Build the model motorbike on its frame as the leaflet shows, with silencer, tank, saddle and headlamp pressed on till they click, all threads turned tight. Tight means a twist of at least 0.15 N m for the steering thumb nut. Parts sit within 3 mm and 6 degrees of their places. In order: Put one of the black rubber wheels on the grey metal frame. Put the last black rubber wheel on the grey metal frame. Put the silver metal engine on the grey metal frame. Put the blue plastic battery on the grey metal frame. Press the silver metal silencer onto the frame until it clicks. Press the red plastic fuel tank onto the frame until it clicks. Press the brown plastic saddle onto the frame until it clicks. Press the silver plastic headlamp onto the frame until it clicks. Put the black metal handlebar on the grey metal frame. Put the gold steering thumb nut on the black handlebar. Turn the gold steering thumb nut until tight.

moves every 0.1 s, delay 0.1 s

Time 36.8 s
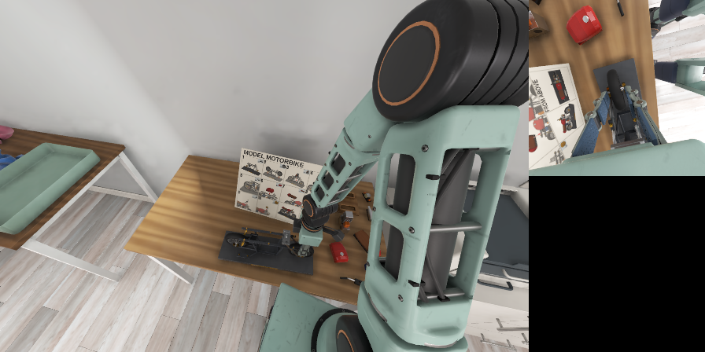C549 R535665316500600500486500401036e542511294

R505465498500489500514
R512466495500476500500
R519472494500463500500e522484466
R523482496499455500500
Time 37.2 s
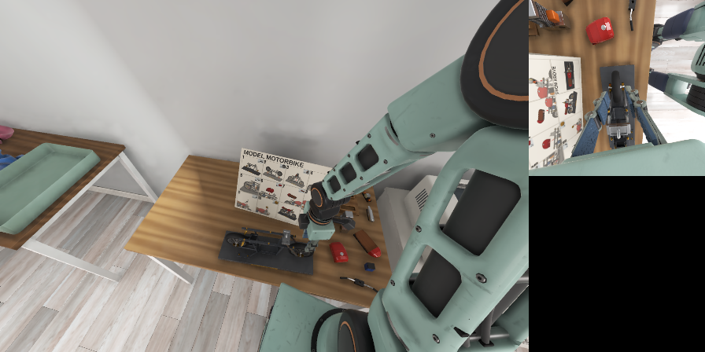C549 R540652314500600501520501402036e549503277

R524490499499452500500
R525496503499452501500
R527498506500451501500
R527502510500451500500
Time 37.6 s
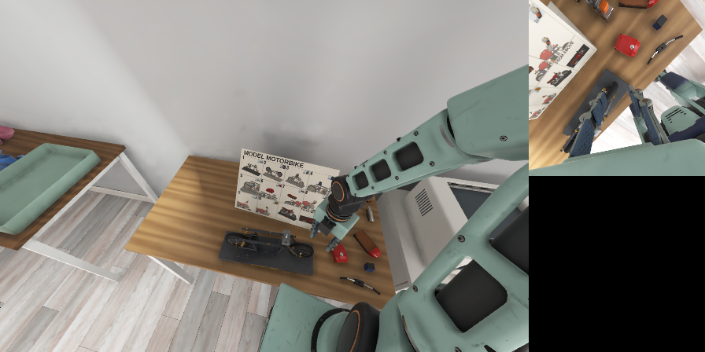C549 R552650315499600500580501440050e558503273

R527504513500451500500
R528505517500452500500
R530506520500453500500e535515507
R530508524501452500500e539519508
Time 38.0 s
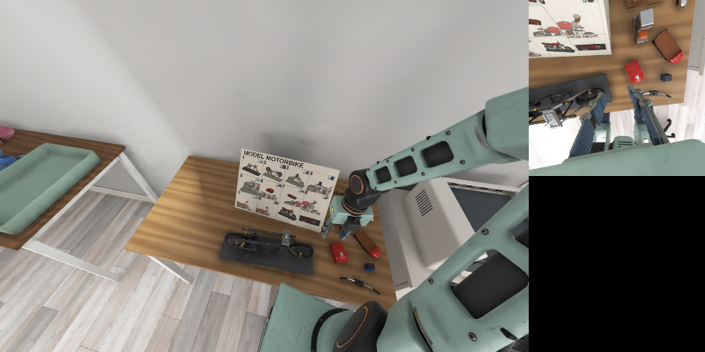C549 R566652323499600500598501518050e572508275

R530509526501454500500e538521509
R530510529501455500500e538524510
R530511532501455500500e537528510
R530512534501457499500e536531510
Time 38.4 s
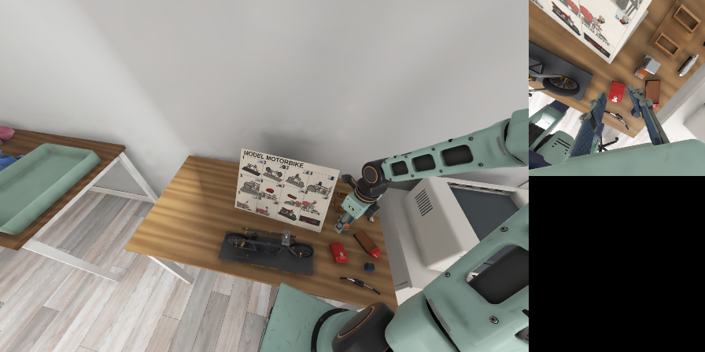C549 R580657336499600500564501577050e590519280

R529512534501459499500e533533511
R525512530501465500500
R521511526501472500500
R513508518501481499500
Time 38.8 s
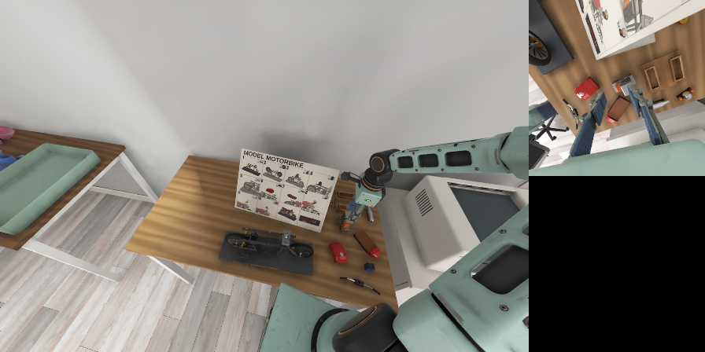C549 R589662348499600499524501597050e603533284

R507506511501489499500
R503503505
R501501501500499500500
hold
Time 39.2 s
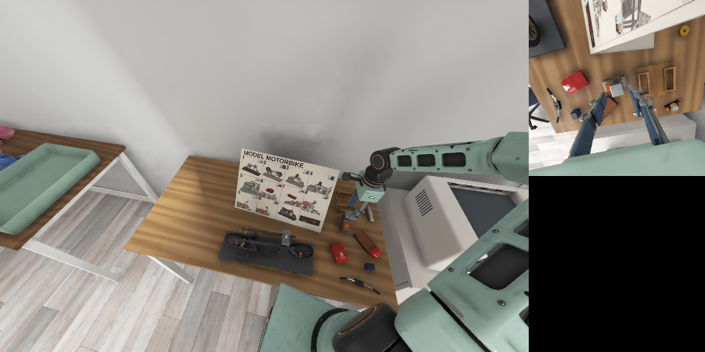C549 R591663351500600500514500599050e604536286

hold
hold
hold
R500506500
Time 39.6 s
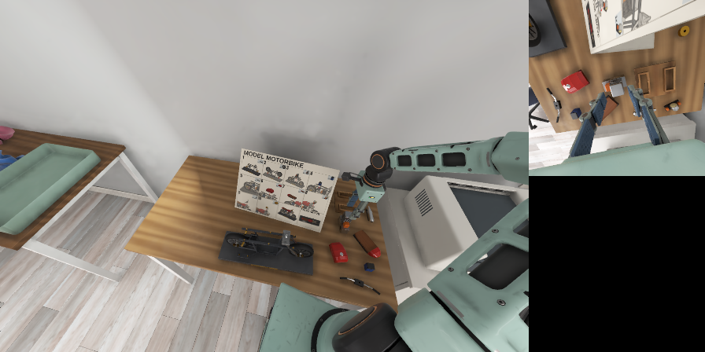C549 R591663351500600500514500599050e604536286

R501513500
R501518500
R500518500
R499515500
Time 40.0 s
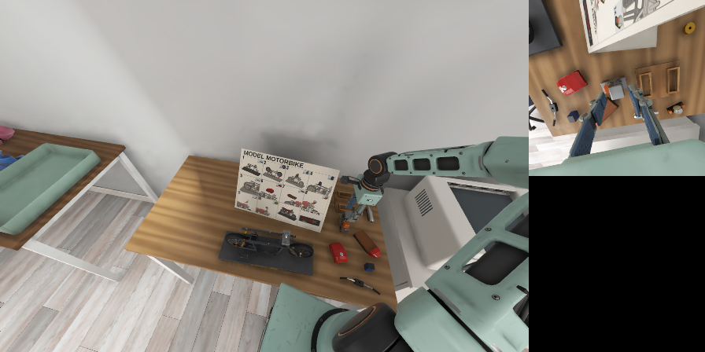C549 R592670351500600499514501599050e605540289

R500509500501500499467
R500505499
R500503500500500500500
hold
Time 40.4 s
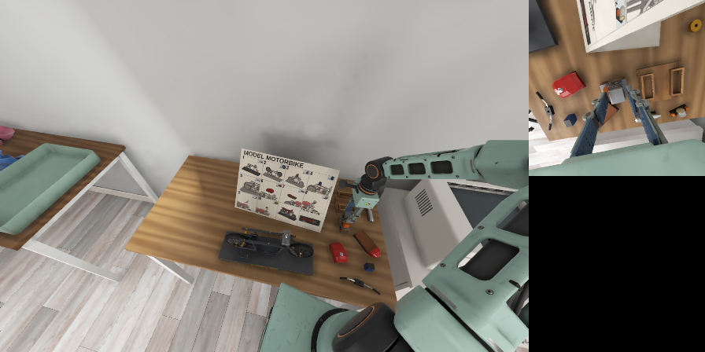C549 R592673351500600500514500599030e605541290

R500501500
hold
hold
hold
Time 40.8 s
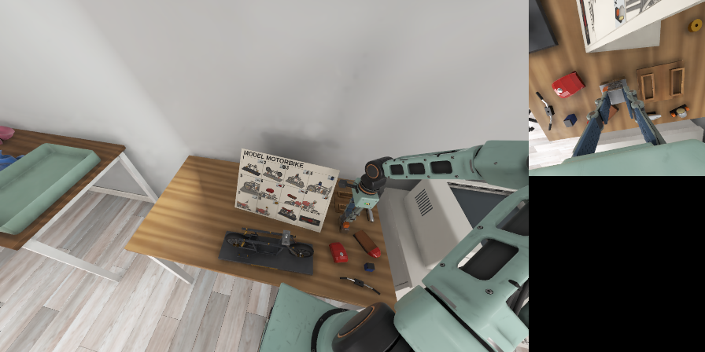C549 R592673351500600500514500599029e605541290

hold
R500493500
R500483500
R497466500500501500500e496482484
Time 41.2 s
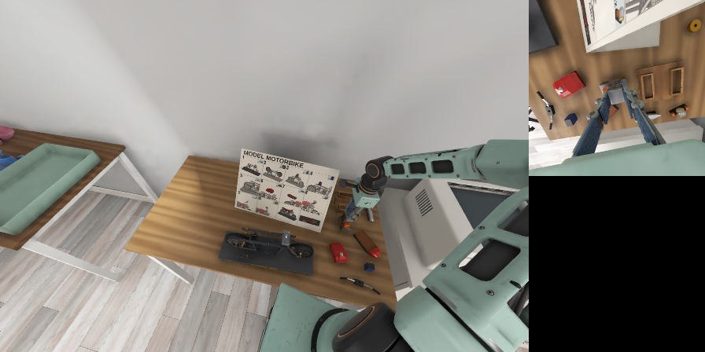C549 R591670351500600500514500599029e604539288

R494452499500503500500
R485445498500507500500
R476446497500510500500
R467451497499514500500
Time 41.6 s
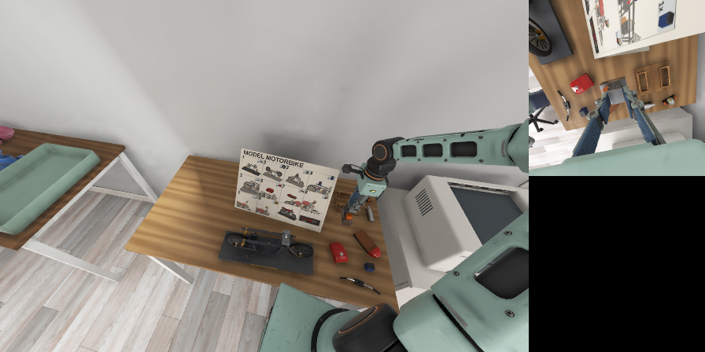C549 R585647350500600501524499597029e597525280

R461457495499517500500
R456461495500519500500e468473491
R452465494500521500500
R450471492499523500500
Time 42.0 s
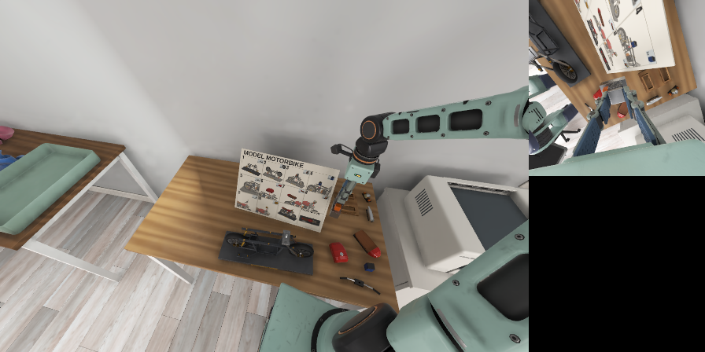C549 R566630348501600501551499586029e582512275

R448475491499524501500
R446478490500525501500
R446482489500526500500
R444487487500527500500
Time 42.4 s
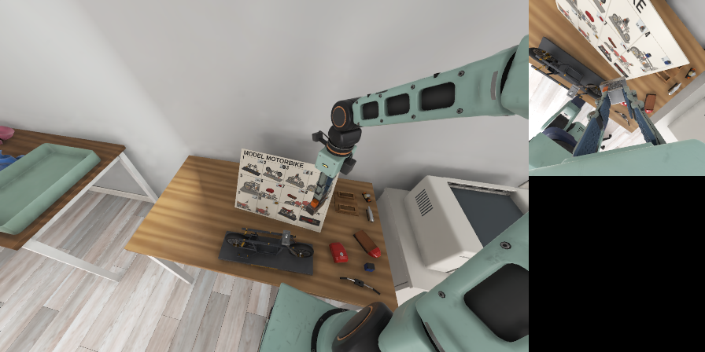C549 R542620343501600501579499561029e565504272

R444492485500528500500
R446497482500529501500
R447504479500530501500
R454514475500529501500
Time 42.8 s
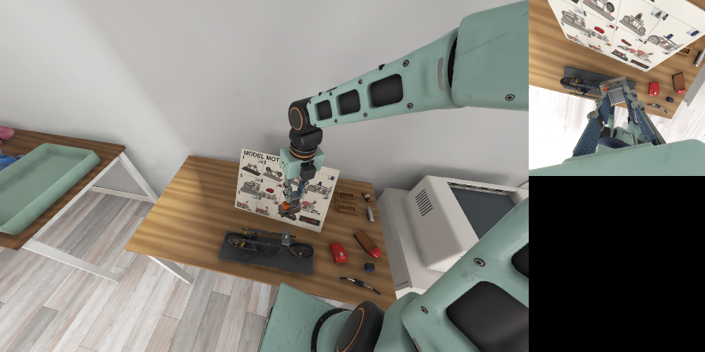C549 R518619335501600501598499522029e552501270

R462522471500528500500
R476526471500522500500
R487527475499516501500
R497521483499509501500
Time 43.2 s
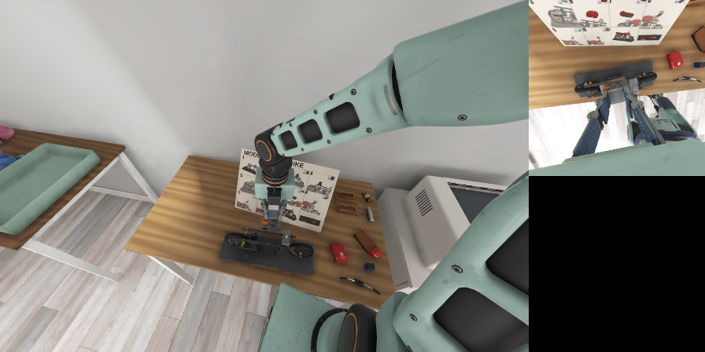C549 R506630323501600500599499488029e547501272

R501513490500505501500
R501505495
hold
hold
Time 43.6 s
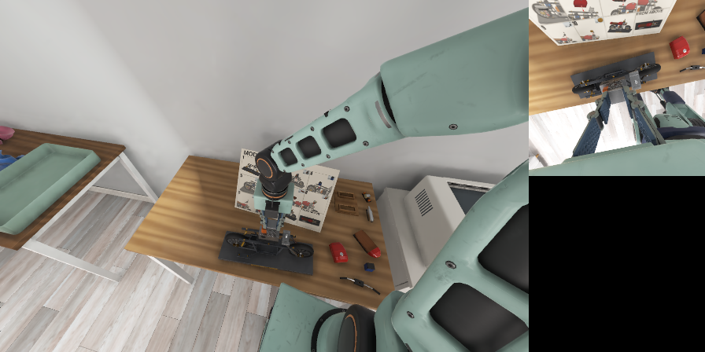C549 R506634320500600500599500484029e547501273

hold
hold
R499501499
R499504499
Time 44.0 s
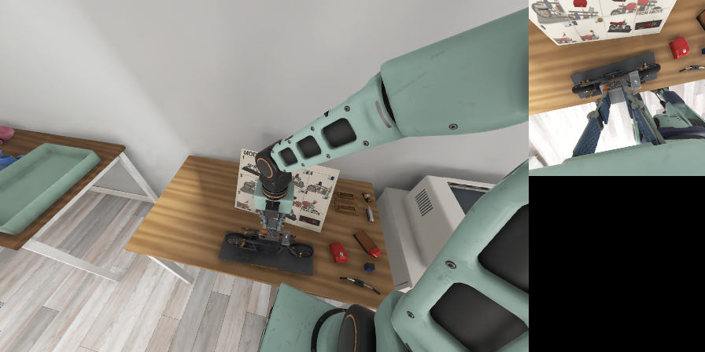C549 R506634320500600500599500484029e547502273

R499506500
R500507500e504505510
R500510500
R501512500500500500500
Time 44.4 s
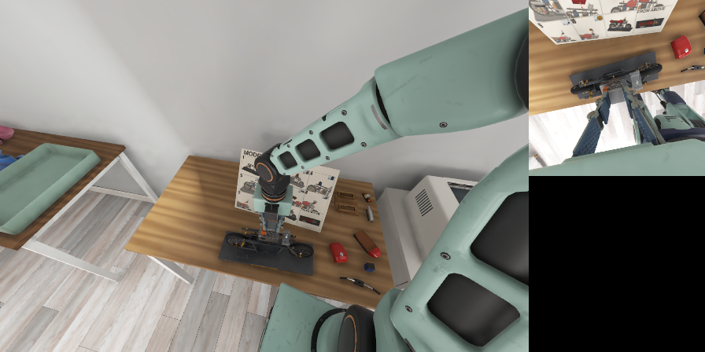C549 R506637320500600500599500484029e548503277

R500515500
R499517500
R500519500
R500519500
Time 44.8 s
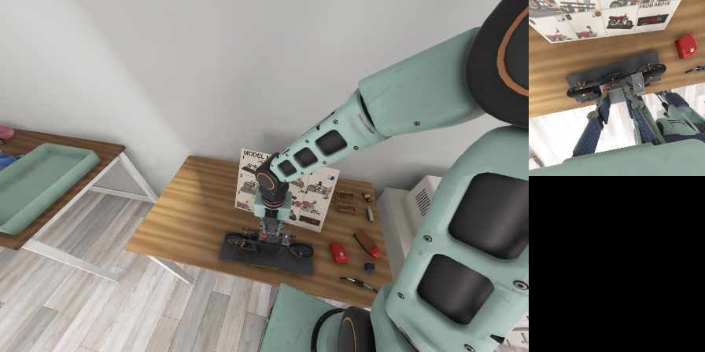C549 R506645320500600500599500484029e547506284

R500518499
R500518499
R500519500
R500518500
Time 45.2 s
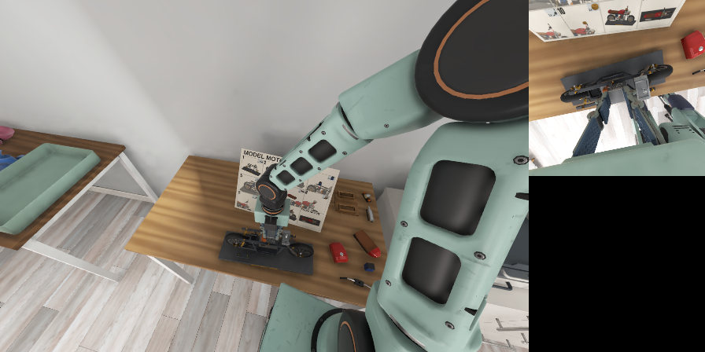C549 R506655320500600500599500484029e544510292

R500513500
R500508499
hold
R500501500
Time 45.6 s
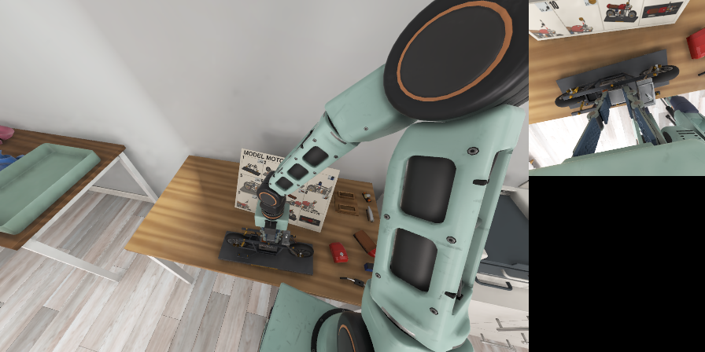C549 R506658320500600500599500484029e542512295

hold
hold
hold
R500502500
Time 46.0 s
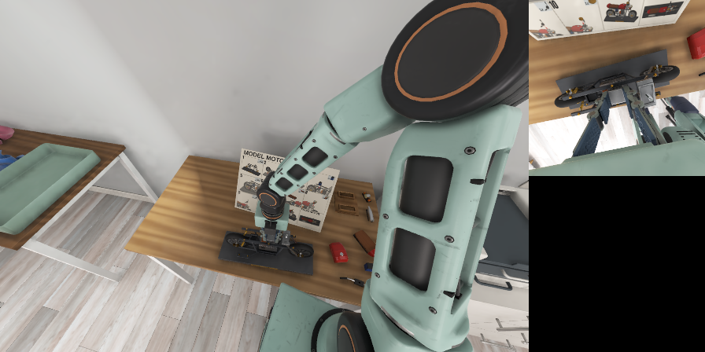C549 R506658320500600500599500484029e542512295

R499505500
R499507500
R500507500
R500507500
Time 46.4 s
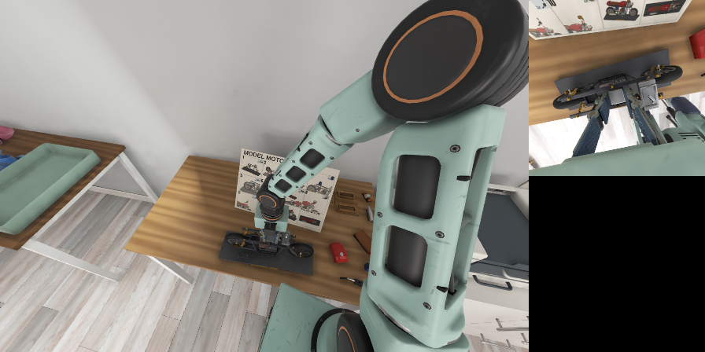C549 R506661320500600500599500484029e541514297

R500507500
hold
hold
R500501501500500500510
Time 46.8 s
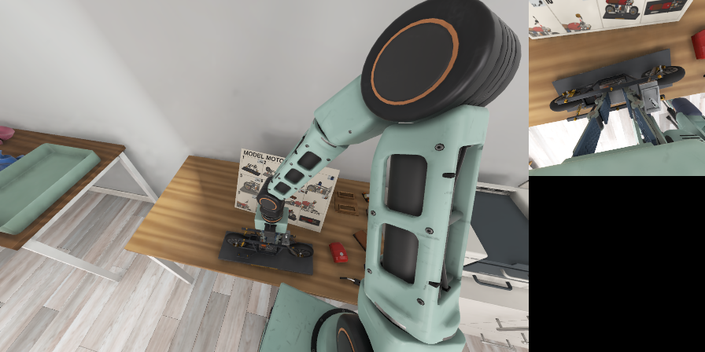C549 R506663320500600500599500484029e539515299

R499500501500500500507
hold
hold
R501499499
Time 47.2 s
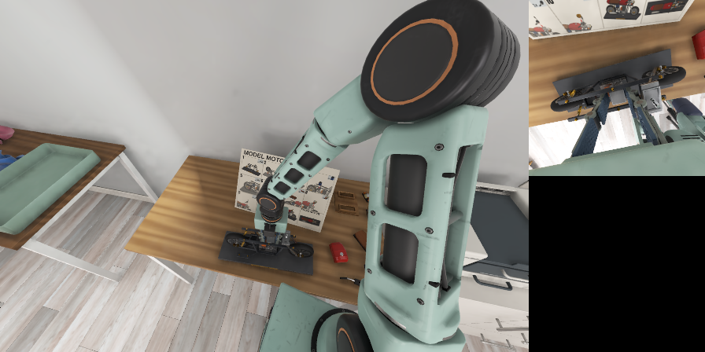C549 R506663320500600500599500484036e539515299

hold
hold
hold
R500499500
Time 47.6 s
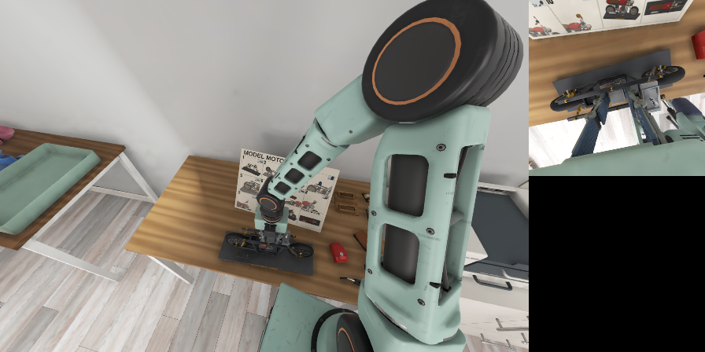C549 R506663320500600500599500484036e539515298

R500492500
R500481500
R500465500
R503453500499499500506e522479463
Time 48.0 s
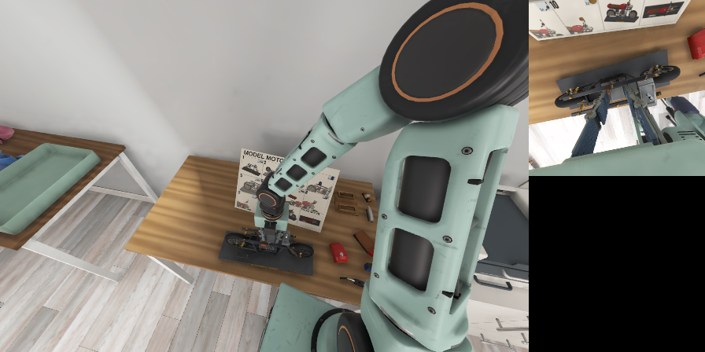C549 R506654320500600501599500484036e543510291

R511451499499495500500e522478456
R522459497500490500500e516480453
R537473494500483500500e512484454
R551487491499477500500
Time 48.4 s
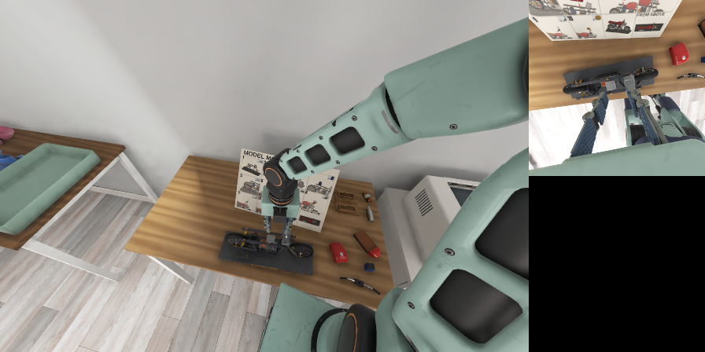C549 R516636319500600501600500499042e551501271

R557501490499474501500
R559511490499473500500
R558518490499473499500
R555521491500473499500
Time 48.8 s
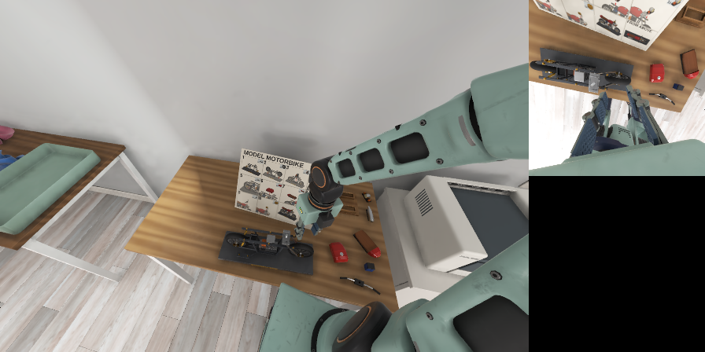C549 R541640315500600500593500538042e558500264

R554524491500474500500
R555527490500474500500
R554529491500475499500e544517507
R553530492501475499500
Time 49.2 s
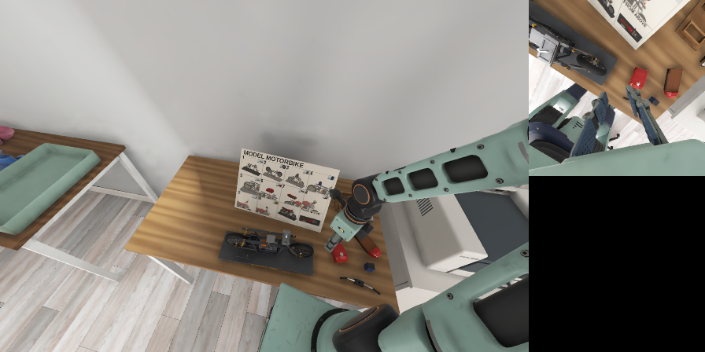C549 R565652310499600499572501570042e577507266

R552531493501476499500
R552533492500476499500
R551535492500476498500
R549534492501477498500
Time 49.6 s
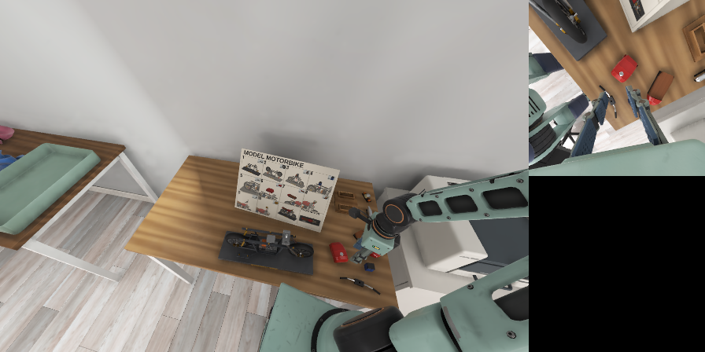C549 R587666307499600500542501591042e596518267

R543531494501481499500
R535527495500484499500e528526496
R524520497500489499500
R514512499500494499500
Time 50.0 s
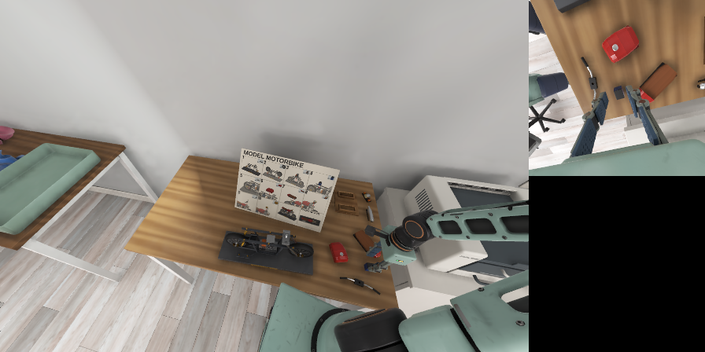C549 R602678304499600500519501598042e608530265

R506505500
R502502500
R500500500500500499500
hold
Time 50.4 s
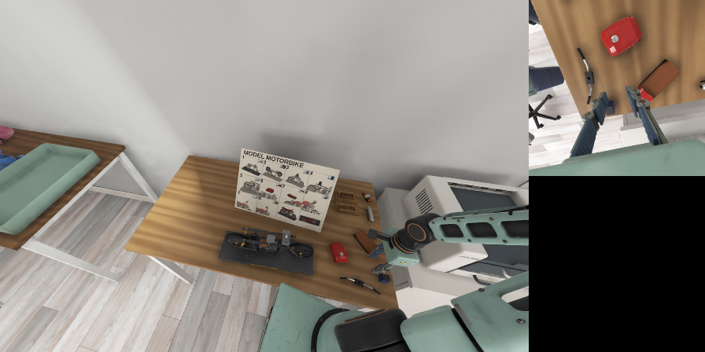C549 R604679304500600500517500599042e609531266

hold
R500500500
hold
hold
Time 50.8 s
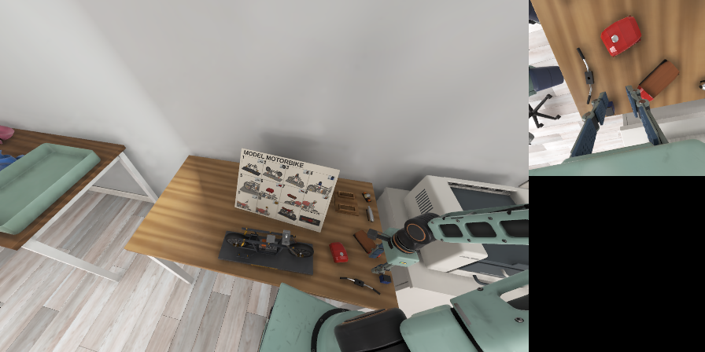C549 R604679304500600500517500599042e609530266

R506498494
R514497487
R522497480501501500500
R525498476
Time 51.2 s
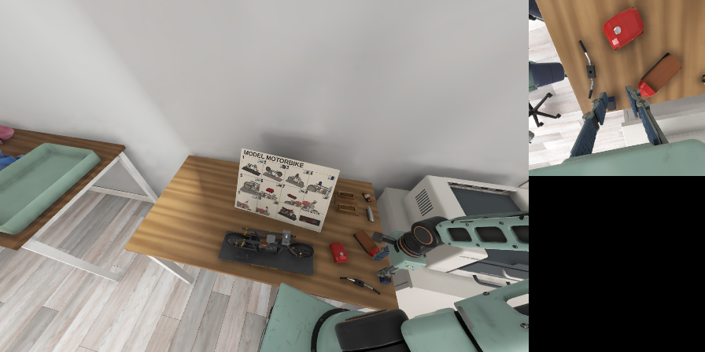C549 R610678299500600500518500598042e610530260

R520501481
R512504489
R505504496
hold
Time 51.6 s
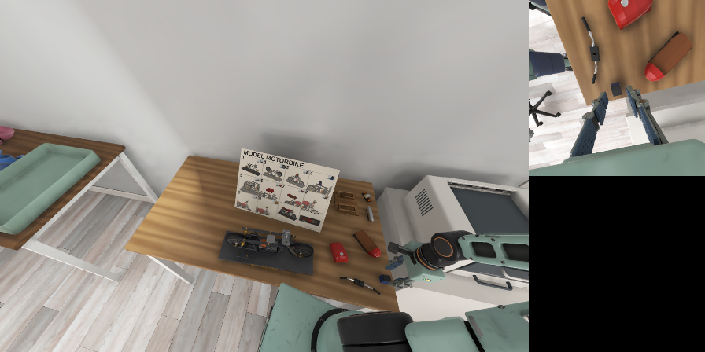C549 R616679293500600500518500598042e612531254

hold
hold
hold
R500506499
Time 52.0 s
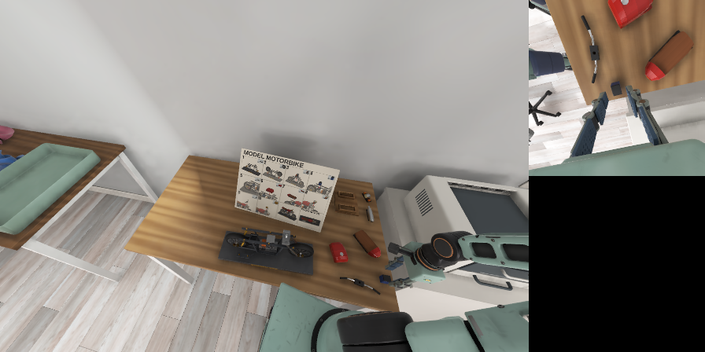C549 R616679293500600500518500598042e612530254

R500512499500501500500
R501515500
R501516500
R500512500e507510506
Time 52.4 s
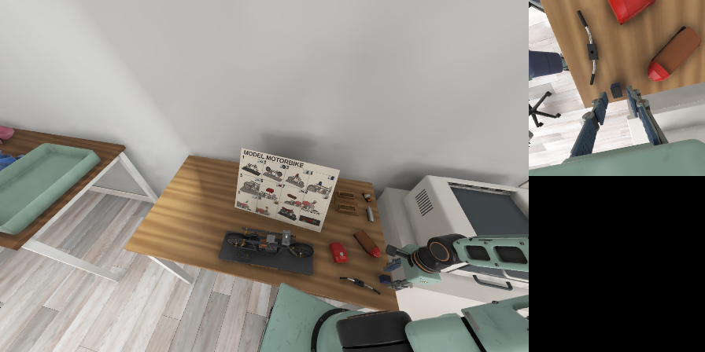C549 R616685293500600500519500598042e614535258

R500508500500500500467
R500505500
R500503500
hold
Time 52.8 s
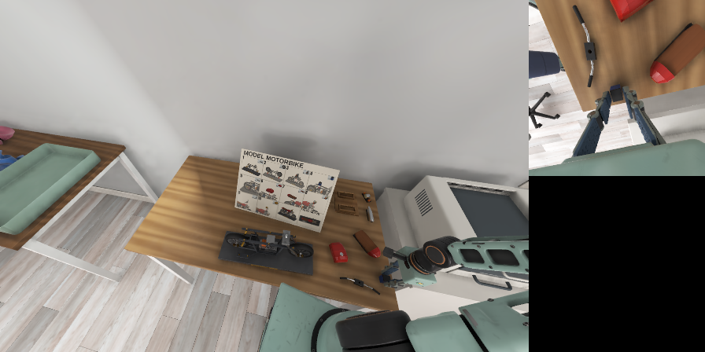C549 R616688293500600500519500598022e616537259

hold
hold
hold
hold
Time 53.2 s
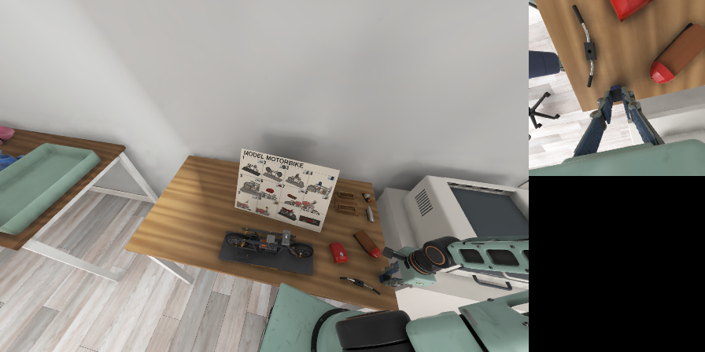C549 R616688293500600500519500598021e616537259

hold
hold
hold
R499499500
